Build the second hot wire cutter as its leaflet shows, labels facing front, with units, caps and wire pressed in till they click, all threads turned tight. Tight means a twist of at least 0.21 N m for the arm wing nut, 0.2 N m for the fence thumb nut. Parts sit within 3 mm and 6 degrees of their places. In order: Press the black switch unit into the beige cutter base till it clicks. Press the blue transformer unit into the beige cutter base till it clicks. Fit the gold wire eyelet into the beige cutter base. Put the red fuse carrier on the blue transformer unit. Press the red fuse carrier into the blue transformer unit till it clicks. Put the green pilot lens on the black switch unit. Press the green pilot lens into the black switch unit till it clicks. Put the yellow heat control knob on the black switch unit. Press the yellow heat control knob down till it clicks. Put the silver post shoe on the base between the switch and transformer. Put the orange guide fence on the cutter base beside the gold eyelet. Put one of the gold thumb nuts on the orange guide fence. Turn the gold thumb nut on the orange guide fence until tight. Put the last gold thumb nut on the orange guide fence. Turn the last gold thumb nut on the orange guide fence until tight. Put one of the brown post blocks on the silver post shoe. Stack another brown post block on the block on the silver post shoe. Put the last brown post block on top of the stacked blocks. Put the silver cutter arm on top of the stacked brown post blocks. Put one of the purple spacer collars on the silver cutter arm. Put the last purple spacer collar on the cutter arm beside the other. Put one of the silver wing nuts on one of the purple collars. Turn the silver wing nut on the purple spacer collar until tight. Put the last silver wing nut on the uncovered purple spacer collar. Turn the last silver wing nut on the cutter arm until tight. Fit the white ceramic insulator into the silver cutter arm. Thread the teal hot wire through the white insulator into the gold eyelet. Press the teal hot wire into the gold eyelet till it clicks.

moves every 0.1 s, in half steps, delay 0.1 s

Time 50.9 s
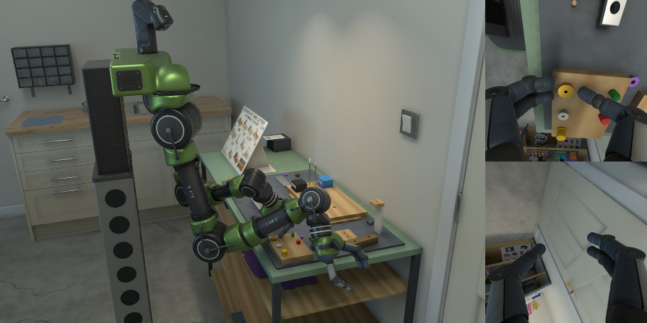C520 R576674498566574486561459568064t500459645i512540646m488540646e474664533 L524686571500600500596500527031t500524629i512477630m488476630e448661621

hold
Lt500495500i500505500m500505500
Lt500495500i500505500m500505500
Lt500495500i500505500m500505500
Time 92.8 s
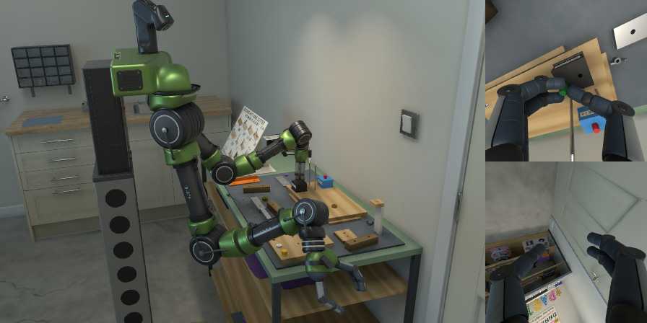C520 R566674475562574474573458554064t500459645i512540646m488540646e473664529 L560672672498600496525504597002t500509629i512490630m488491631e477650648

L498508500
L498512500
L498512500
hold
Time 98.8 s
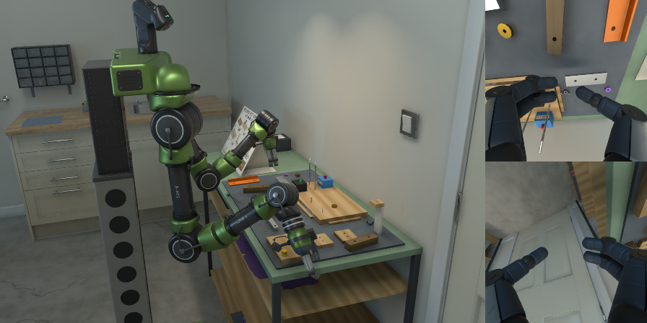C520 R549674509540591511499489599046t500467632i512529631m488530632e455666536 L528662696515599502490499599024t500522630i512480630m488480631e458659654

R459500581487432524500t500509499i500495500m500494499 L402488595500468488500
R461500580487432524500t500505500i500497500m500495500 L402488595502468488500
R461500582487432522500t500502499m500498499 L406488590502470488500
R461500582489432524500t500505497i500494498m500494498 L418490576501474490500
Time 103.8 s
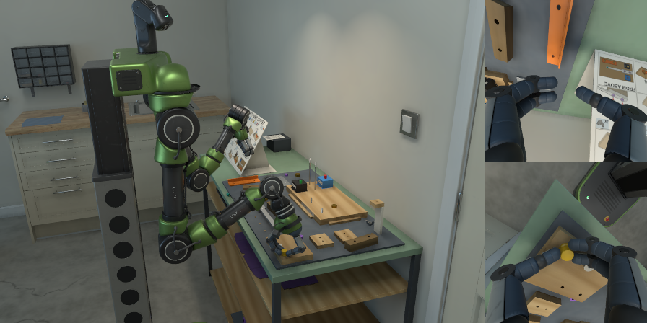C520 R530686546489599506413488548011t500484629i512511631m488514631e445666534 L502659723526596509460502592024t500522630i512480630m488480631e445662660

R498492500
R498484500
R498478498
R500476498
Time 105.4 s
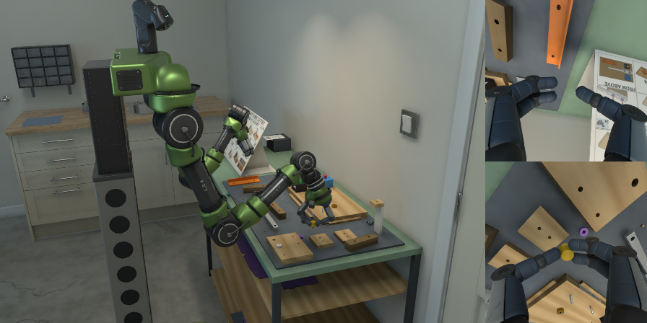C520 R560677580487599504407487534011t500485629i512511631m488514631e481661549 L502659723526596509460502592024t500522630i512480630m488480631e445662660

R549466618502488498500
R542460621500488500500
R533456620500488500500
R526452624502488500500
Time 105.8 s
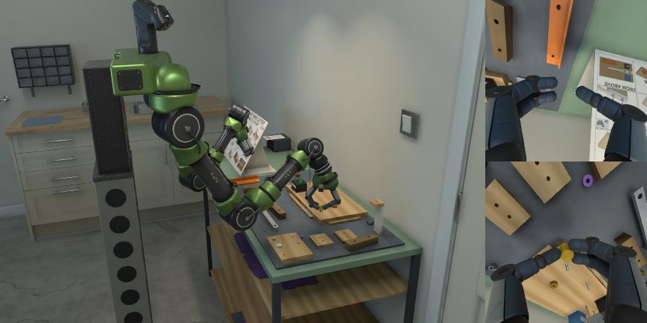C520 R570670604487599502404487526011t500485629i512511631m488514631e496652564 L502659723526596509460502592024t500522630i512480630m488480631e445662660

R520450622502488498500
R513446621502486498500
R505442620502486498500
R497440620502488500500
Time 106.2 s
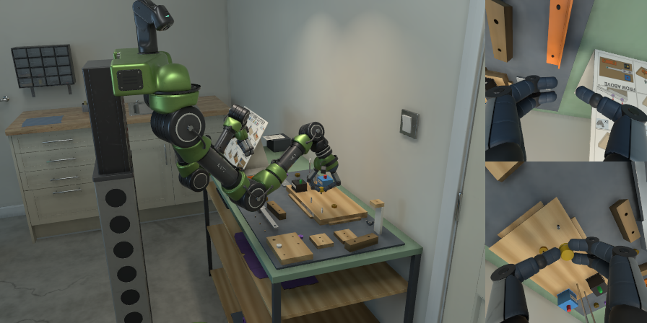C520 R573663623487599502403487519011t500485629i512511631m488514631e501644574 L502659723526596509460502592024t500522630i512480630m488480631e445662660

R491438619502488500500
R486434617502488500500
R478432614502488498500
R471430611502488498500
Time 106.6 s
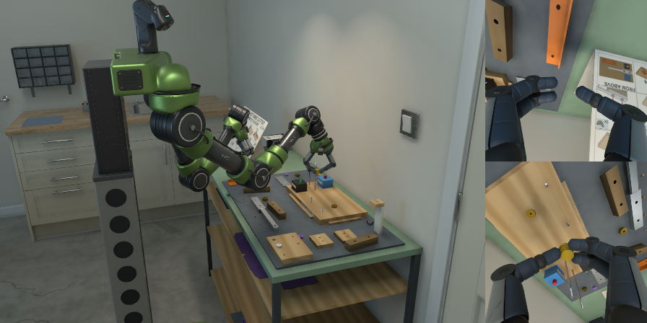C520 R571652644487599501402487512011t500485629i512511631m488514631e506632588 L502659723526596509460502592024t500522630i512480630m488480631e445662660

R463428606500488500500
R458426605500488500500
R452426602502488500500i500497497m500497499
R447436596502488500500
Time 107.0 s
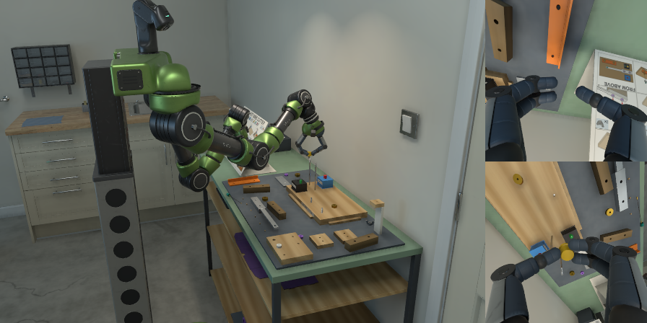C520 R565640664487599500401487505011t500485629i512511631m488514631e506618600 L502659723526596509460502592024t500522630i512480630m488480631e445662660

R452484578502490500500
R464542556
R478596531502496500500
R490620512
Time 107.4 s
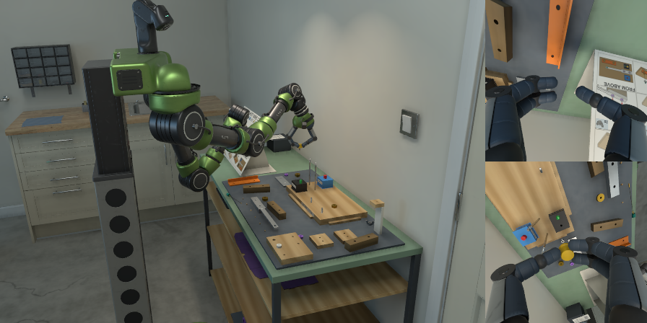C520 R558639677488599499401488499011t500485629i512511630m488514631e502608609 L502659723526596509460503592024t500522630i512480630m488480631e445662660

R496632501
R497630496
R497608496
R497580496
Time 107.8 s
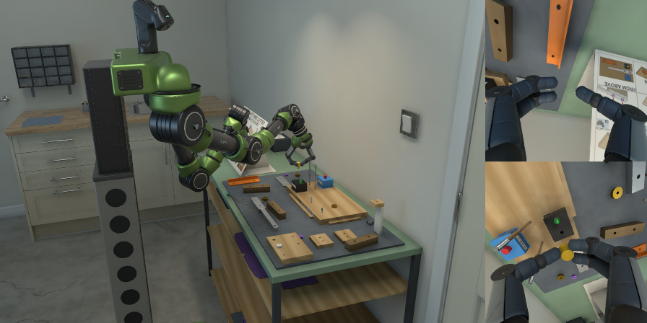C520 R557662678487599499401487499011t500485629i512511630m488514631e500615606 L502659723526596509460502592024t500522630i512480630m488480631e445662660

R500542498
R499520496
hold
hold
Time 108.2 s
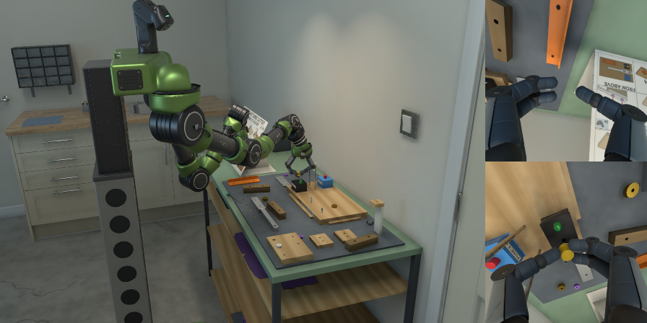C520 R557670678488599500401488499011t500485629i512511630m488514631e499617606 L502659723526596509460502592024t500522630i512480630m488480631e445662660

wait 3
R497496496
hold
R497496496
hold
hold
R499506496501500504500i500497499m500496498
R499514494501500506500
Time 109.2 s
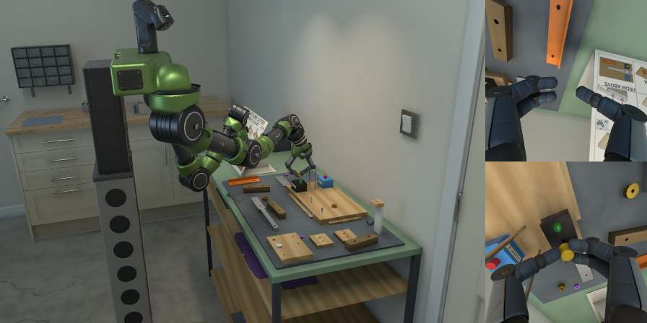C520 R557670678488599500401488499011t500485629i512511630m488514631e499618605 L502659723526596509460502592024t500522630i512480630m488480631e445662660

R499514494501500506500
hold
R497506496
R497508496
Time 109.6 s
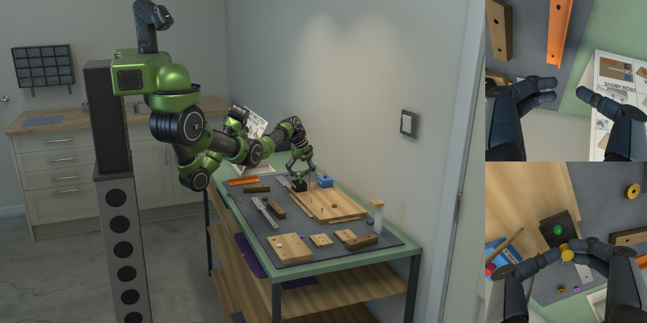C520 R557672678485599500401485498011t500485629i512511630m488514631e500617605 L502659723526596509460502592024t500522630i512480630m488480631e445662660

R497512496
R499510496
R499506496
hold
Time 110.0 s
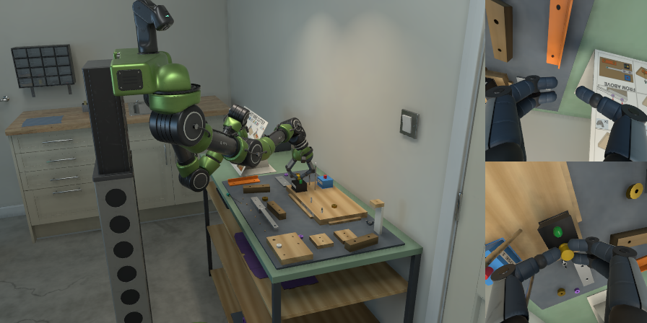C520 R557674678484599500401484499011t500485629i512511630m488514631e500617605 L502659723526596509460502592024t500522630i512480630m488480631e445662660

hold
hold
R498504498
R498508498t500502499i500498499m500497498
Rt500501500i500499500m500499500
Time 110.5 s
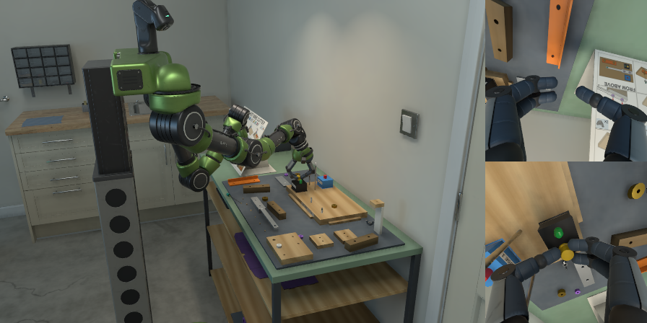C520 R557675678485599500401485498011t500485629i512511630m488514631e500617605 L502659723526596509460502592024t500522630i512480630m488480631e445662660

Rt500499500i500501500m500501500
Rt500498500i500502500m500502500
Rt500496500i500504500m500504500
Rt500495500i500505500m500505500
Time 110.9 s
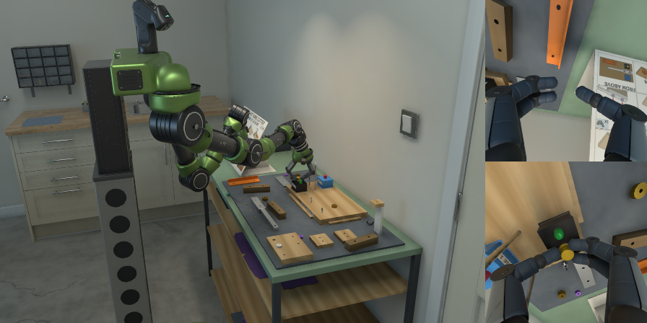C520 R557676678484599500401484499013t500483629i512512630m488515631e500617605 L502659723526596509460502592024t500522630i512480630m488480631e445662660

Ri500507500m500505500
hold
R497496496
R495480497500500498500
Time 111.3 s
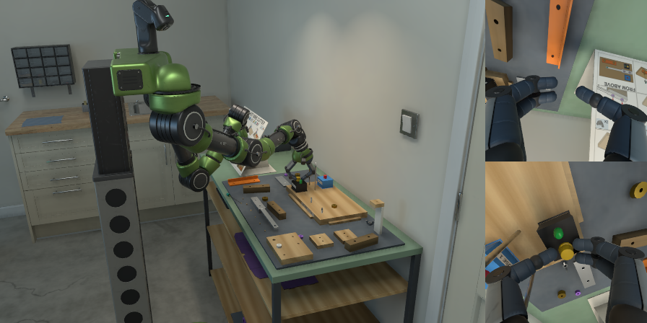C520 R557676678485599500401485498023t500479629i512518630m488520631e500617605 L502659723526596509460503592024t500522630i512480630m488480631e445662660

R491466495501500494500
R473466498499500482500
R459480496500500470500
R461494497498500474500
